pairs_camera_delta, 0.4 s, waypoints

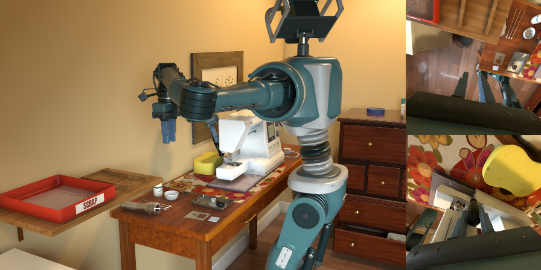R 61 20 1960, 34 92 19, -20 -13 97, 25. L -107 12 1318, 1 98 22, 48 -20 85, 24. Base. Camera 1382, -2 -98 -21

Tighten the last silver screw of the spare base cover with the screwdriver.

R: position x=+1 y=-2 z=-1 rotation rx=-13.6 ry=-37.0 rz=-7.8 grip=-25 | L: position x=+0 y=-1 z=+0 grip=+1 | base forward=-1 left=+0 turn_left=+0.0
